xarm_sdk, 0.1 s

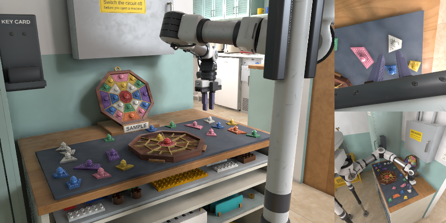R 786 -9 79, -1 0 -100, 28 -96 0, 25. Base. Camera -309 513 365, 93 -29 -24, -30 -95 -3
arm.set_servo_cartesian([785.7, -9.0, 78.7, -179.7, 0.5, 16.3])
arm.set_gripper_position(196)
base.move(0.0, 0.0, 0.0)

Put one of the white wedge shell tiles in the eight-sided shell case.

arm.set_servo_cartesian([794.3, -23.3, 72.7, -180.2, 0.2, 17.3])
